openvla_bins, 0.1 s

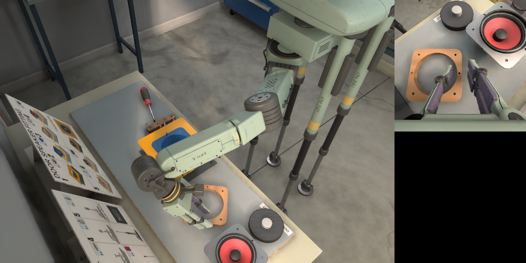R 18 244 933, 57 58 58, -10 75 -65, 33. Base. Camera 921, 0 -66 -75

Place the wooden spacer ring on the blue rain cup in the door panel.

128 129 130 128 128 128 70 128 128 128
